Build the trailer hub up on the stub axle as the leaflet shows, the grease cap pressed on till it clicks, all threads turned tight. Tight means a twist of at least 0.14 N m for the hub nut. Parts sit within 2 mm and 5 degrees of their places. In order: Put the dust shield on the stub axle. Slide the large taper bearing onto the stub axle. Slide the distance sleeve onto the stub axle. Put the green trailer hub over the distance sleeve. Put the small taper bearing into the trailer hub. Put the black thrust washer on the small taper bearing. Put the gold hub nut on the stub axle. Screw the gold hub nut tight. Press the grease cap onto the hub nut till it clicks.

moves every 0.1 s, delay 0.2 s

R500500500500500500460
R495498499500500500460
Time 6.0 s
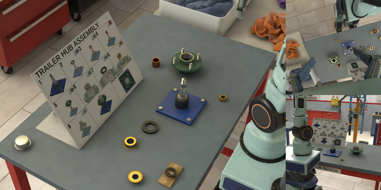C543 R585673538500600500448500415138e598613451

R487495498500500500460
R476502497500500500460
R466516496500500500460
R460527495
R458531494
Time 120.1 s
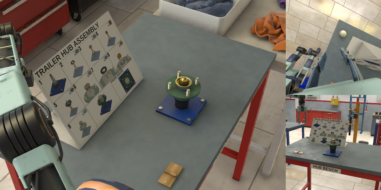C543 R412716460501600500488500599058e445641378

B518509500
B509505500
hold
hold
hold
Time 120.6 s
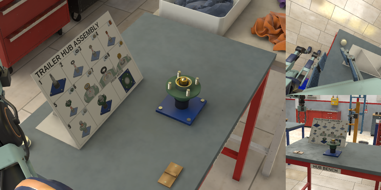C543 R399716461501600500488500599058e430641379

hold
R500501501
R500508505500498500500
R501516511500496500500
R501523516500492500500
R501528519500487500500
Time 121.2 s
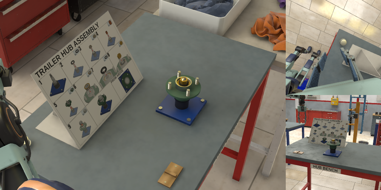C543 R400717462500600500487500599058e430641380

R500530520500485500500
R501529520500485500500
R501530519501484501500
R501531519501485501500
R501529517501486500500
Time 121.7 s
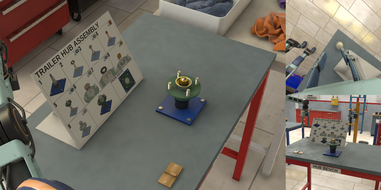C543 R400732471501600499465501594058e430652390

R500527514500487500500
R500522509500490500500
R500518505501493500500
R500509502
hold
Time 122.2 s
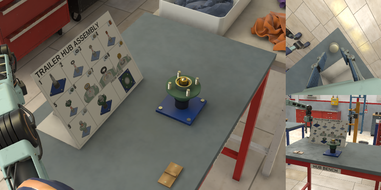C543 R401747480500600499442501582058e430665398

hold
R500500500
R500501500
R499507499
R497514498499500501500
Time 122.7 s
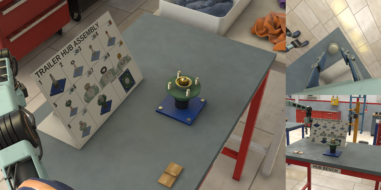C543 R401750480500600500440500580058e430665399

R497520498
R499523500
R499519500
R500513500
R500506500
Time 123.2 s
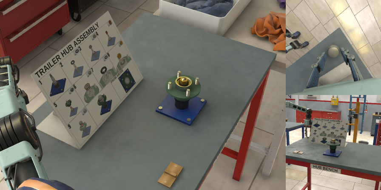C543 R400758480500600499440500580058e429668400

R500502500
hold
hold
R500500500500500500460
R500500500500500500460
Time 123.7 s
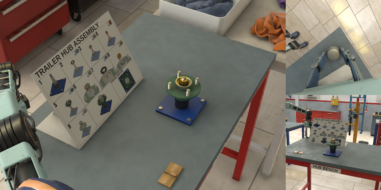C543 R400761480500600499440500580058e429669400

R500500500500500500460
R500500500500500500460
R500500500500500500490
R500500500500500500490
R500500500500500500490
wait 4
R501490499
R501479497
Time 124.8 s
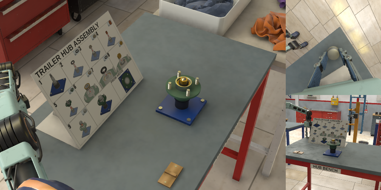C543 R400761480499600500440500580045e429669400

R503467494
R505460491
R506456487
R507455485
R508456484
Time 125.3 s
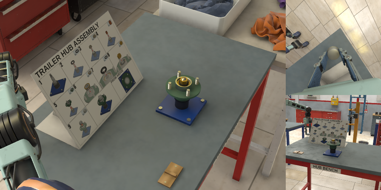C543 R401748477499600500440500580045e430660396

R508457485
R507461485
R506467487
R505474491
R503481494
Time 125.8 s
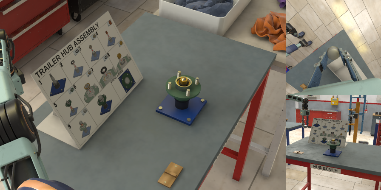C543 R405725469499600500440499580045e434645386

R501490497
hold
hold
hold
B499499500
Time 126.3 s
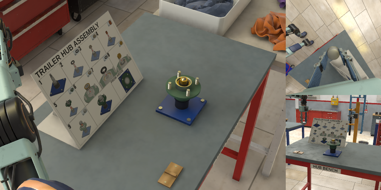C543 R406716466500600500440500580045e436641383

B495497500
B487493500
B477488500
B469483500
B461479499
